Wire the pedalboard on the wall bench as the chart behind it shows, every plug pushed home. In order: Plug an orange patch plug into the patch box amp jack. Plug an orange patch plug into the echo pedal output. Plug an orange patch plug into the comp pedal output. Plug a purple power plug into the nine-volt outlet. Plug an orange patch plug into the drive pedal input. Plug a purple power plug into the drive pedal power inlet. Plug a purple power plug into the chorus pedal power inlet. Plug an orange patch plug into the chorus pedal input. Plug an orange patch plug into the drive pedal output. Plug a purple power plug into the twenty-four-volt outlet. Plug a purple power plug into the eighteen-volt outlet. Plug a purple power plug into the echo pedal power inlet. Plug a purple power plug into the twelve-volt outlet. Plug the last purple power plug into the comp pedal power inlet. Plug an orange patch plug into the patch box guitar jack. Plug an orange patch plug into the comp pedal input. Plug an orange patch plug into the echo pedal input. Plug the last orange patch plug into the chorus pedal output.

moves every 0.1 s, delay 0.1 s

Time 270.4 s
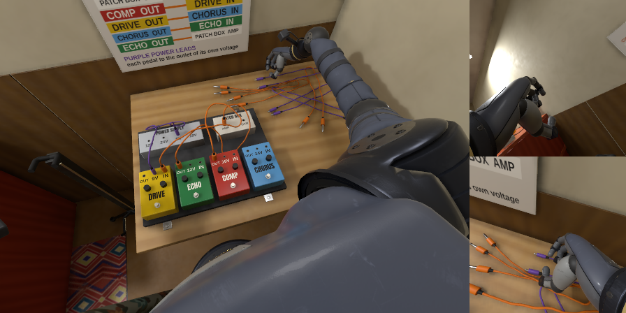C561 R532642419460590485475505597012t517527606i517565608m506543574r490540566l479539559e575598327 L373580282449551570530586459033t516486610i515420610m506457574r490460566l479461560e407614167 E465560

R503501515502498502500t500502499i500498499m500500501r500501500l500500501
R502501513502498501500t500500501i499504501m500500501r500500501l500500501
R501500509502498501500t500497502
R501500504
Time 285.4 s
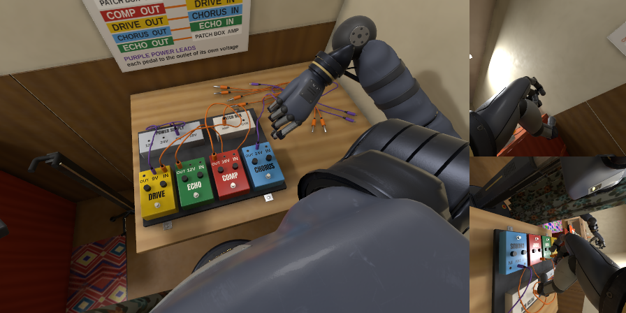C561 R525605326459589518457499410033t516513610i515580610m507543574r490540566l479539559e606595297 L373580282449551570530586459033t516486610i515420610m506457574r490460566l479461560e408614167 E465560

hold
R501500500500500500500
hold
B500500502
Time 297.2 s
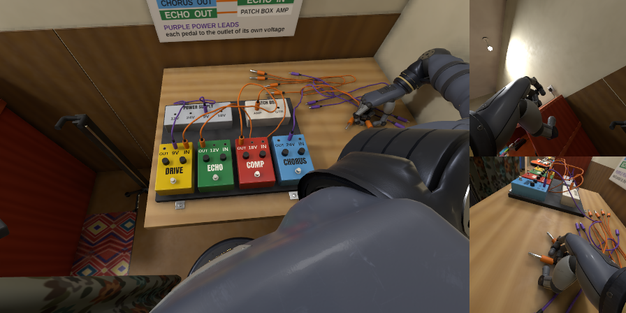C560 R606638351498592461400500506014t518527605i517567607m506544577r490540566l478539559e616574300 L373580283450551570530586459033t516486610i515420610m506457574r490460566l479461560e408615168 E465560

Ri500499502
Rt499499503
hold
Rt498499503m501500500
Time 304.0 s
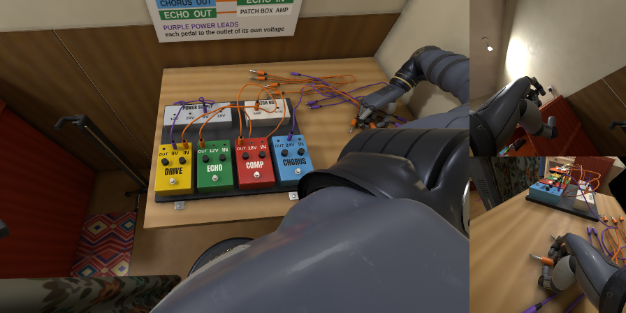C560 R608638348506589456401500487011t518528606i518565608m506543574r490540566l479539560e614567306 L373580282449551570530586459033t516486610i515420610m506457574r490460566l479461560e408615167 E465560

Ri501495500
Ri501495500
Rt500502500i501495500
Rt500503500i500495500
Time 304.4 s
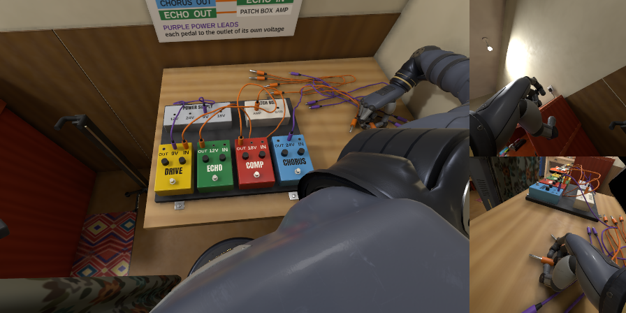C561 R608638348506589456401500487005t518531606i518560608m506543574r490540566l479539560e614567306 L373580282449551570530586459033t516486610i515420610m506457574r490460566l479461560e408615167 E465560

Rt500501501i500499500
Rt500502499i500497498r500500499l500500499
Rt500505498i501495497m500500497r500500497l500500497
Rl501500497
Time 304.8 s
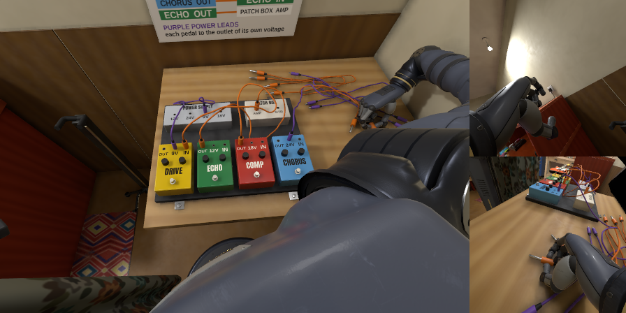C560 R608638348506589456401500487003t518533606i519558608m506543574r490540566l479539560e614567306 L373580282449551570530586459033t516486610i515420610m506457574r490460566l479461560e408615167 E465560

R500501500m500500497r500500497
Rm500500497r500500497l501501498
Rm500500497l501500498
Rm500500497r500500497l500500498
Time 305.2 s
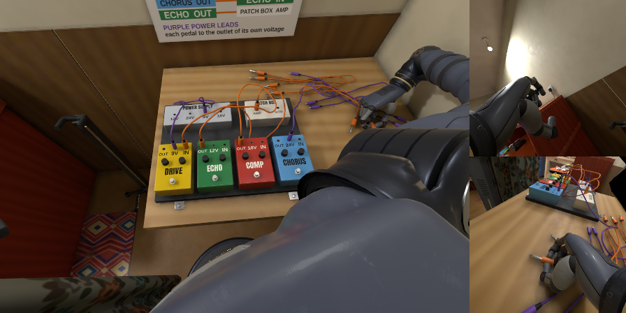C560 R608638348506589456401500487002t518534606i519558607m506543570r490540562l479540556e613567306 L373580282449551570530586459033t516486610i515420610m506457574r490460566l479461560e408615167 E465560

Rt500506497i501493497m500500497r500500497l500500498
R500498500499500500500t501512494i502487493m500500497
R500493500t502519489i504482488m500501498r500501498l500501498
R500484502t502517490i503483489m500501498r500501498
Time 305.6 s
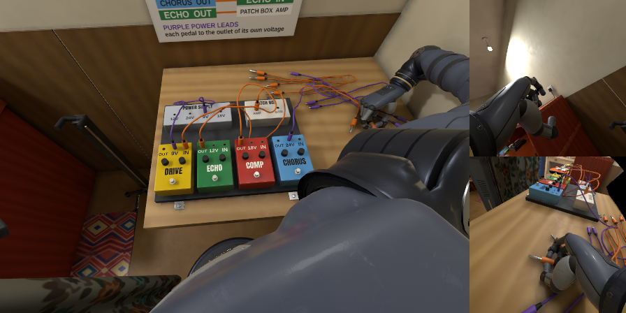C561 R608637348506589455401500487001t518534606i521557607m506543566r490540559l479540553e613567306 L373580282449551570530586459033t516486610i515420610m506457574r490460566l479461560e408615167 E465560

R500475503t502514493i500487493m500501498r500501498l500501498
R500470504t502509496i501491496m500500497r500501498l500501498
R500471504m500501498
R500482503r499501499l500501499
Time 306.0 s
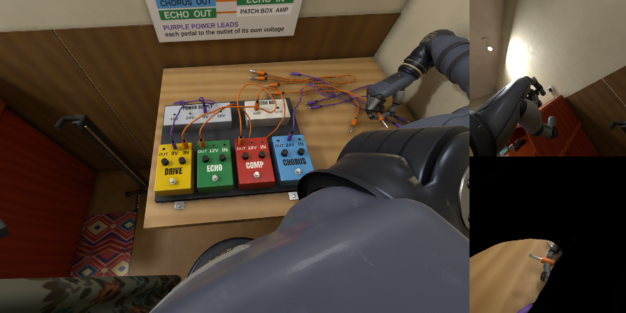C561 R608626350506589455401500487002t518534606i518557608m506544563r490542557l478541551e615566304 L373580282449551570530586459033t516486610i515420610m506457574r490460566l479461560e408615167 E465560

Rr499501499
hold
hold
R491488497502498501500r500501500
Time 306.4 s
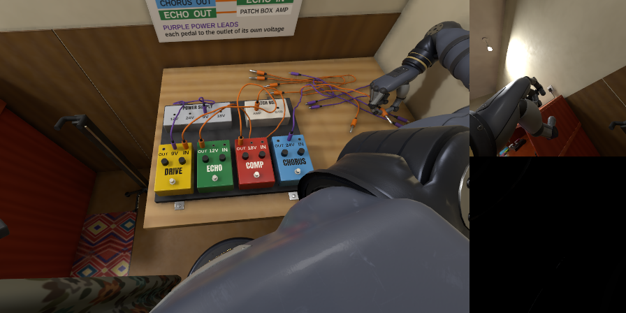C561 R608623350506589455401500487002t518534606i518557608m506545562r490542556l478542550e615566304 L373580282449551570530586459033t516486610i515420610m506457574r490460566l479461560e408615167 E465560

R483476494505495501500
R478466491507494501500e509505478
R473459489508493502500t501512494i502489494e508501479
R471456488510491503500t502514492i503487492e507498482
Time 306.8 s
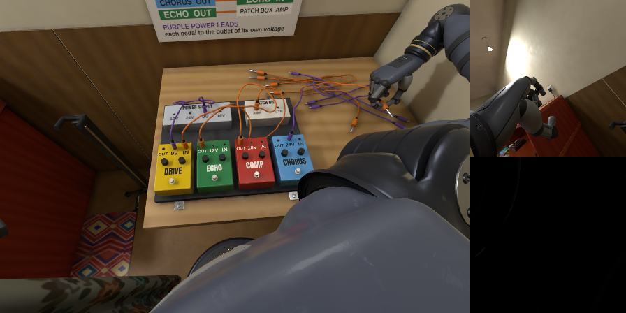C561 R600612348507593463402500480002t518534606i518557608m506545562r490543556l478542550e617568298 L373580282449551570530586459033t516486610i515420610m506457574r490460566l479461560e407614167 E465560

R470458489511490504500t502516491i503485491e506494485
R471466489511490504500t503518490i504484490
R473475490512489505500t503519488i504482488
R477485491512488506500t503520487i504482487
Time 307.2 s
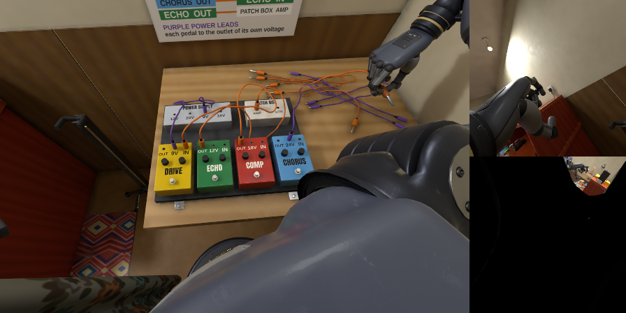C561 R588596343507598481406500465002t518534606i519556608m506545562r490543556l478542550e620567291 L373580282449551570530586459033t516486610i515420610m506457574r490460566l479461560e408615167 E465560

R480492492512488507500e498515495
R483497493512489508500
R484499494512488508500
R484500493512488508500
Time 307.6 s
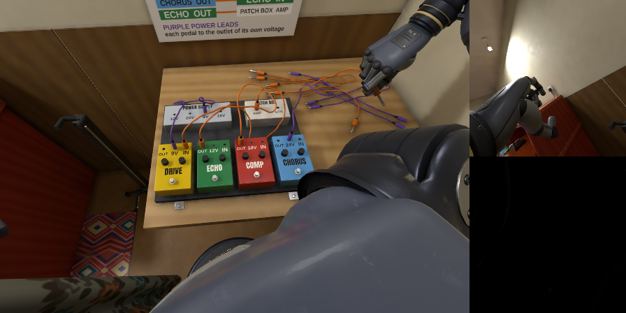C561 R578592340497600503416499446002t518535606i519556608m506545562r490543556l478542550e619574287 L373580282449551570530586459033t516486610i515420610m506457574r490460566l479461560e408615167 E465560

R483500493511489508500t502518489i503483489
R484500493511489509500t502520488i504481487
R484500494511488509500e500506491
R484499494510488510500e501504491
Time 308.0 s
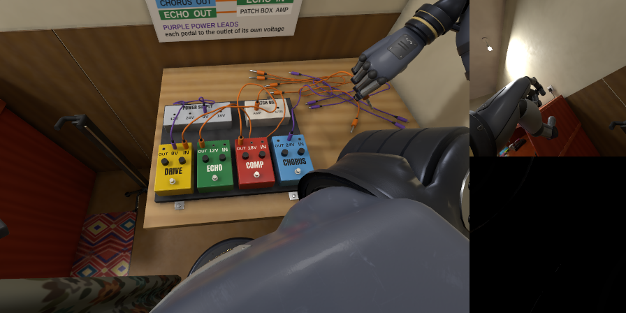C561 R571592338484597516425499434001t518535606i519556608m506545562r490543556l478542550e619579285 L373580282449551570530586459033t516486610i515420610m506457574r490460566l479461560e408615167 E465560

R485499493509488510500t502516491i503485491
R484500493509488511500
R484500494509488512500t502514492i503486492
R484500494509489512500i503487492
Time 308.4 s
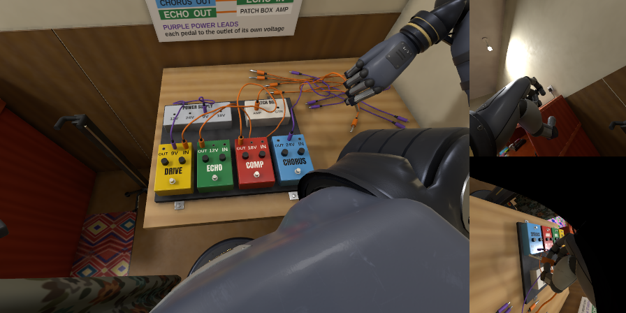C561 R562592335462589526441498420002t518534606i519556608m506545562r490543556l478542550e618583281 L373580282449551570530586459033t516486610i515420610m506457574r490460566l479461560e407614167 E465560

R485500494508489512500t502509495i502491495r500500499
R485500493507488512500t501509495
R485500494507488512500e496509497
R484500494506488513500
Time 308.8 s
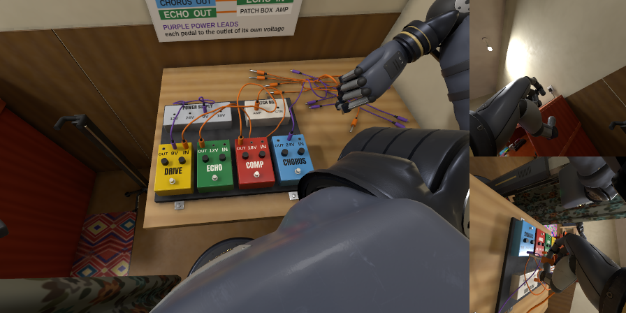C561 R556591333445579527454498411002t518534606i519557608m506545562r490543555l478542550e616588280 L373580282449551570530586459033t516486610i515420610m506457574r490460566l479461560e407614167 E465560

R484500494505488513500
R484500494505489514500
R485502494505489514500
R486507494504488514500
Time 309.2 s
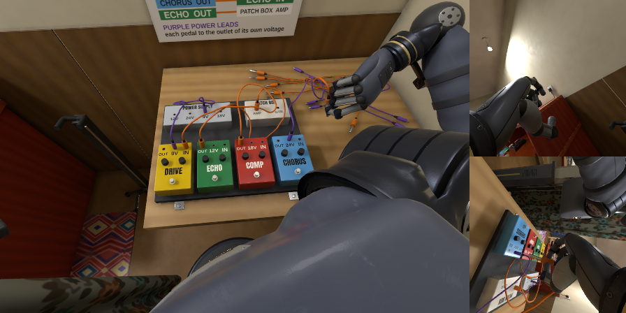C561 R548591330426564522470498405002t518534606i519557608m506545562r490543555l478542550e614593280 L373580282449551570530586459033t516486610i515420610m506457574r490460566l479461560e408615167 E465560

R486513495504488513500e493512500
R488525496503489512500e492514496
R492534497502491511500e490516494
R496534498502494508500e491514493
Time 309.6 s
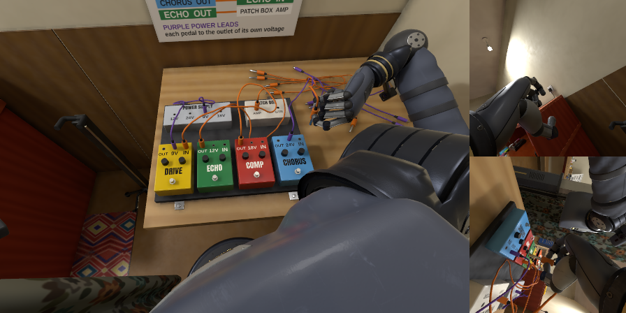C561 R542601327411545509489499401002t518534606i519557608m506545562r490543555l478542550e609600278 L373580282449551570530586459033t516486610i515420610m506457574r490460566l479461560e408615167 E465560

R499527499501496504500t501511494i501488493
R500516499t501513493i502487492
R500505500500500500500t502515491i500485490
Ri496487491
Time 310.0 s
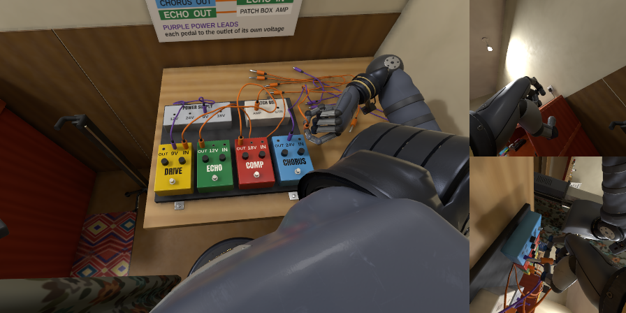C561 R541608326409541506493499400002t517534606i521556608m506545562r490543555l478542550e607603277 L373580282449551570530586459033t516486610i515420610m506457574r490460566l479461560e408615167 E465560

Rt503510495i499490495
Rt502509495i501491495
hold
hold
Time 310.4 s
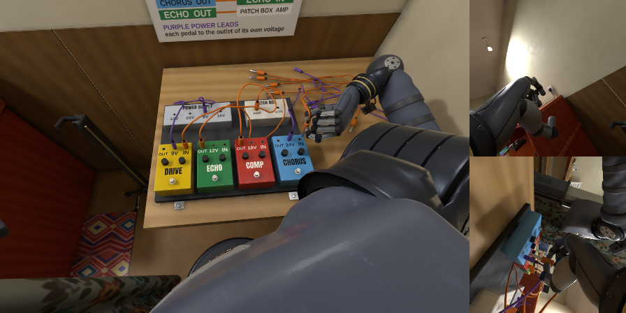C561 R541608326409541507492499400002t519534606i518557608m506545562r490543555l478542550e607603277 L373580282449551570530586459033t516486610i515420610m506457574r490460566l479461560e408615167 E465560

hold
hold
hold
hold
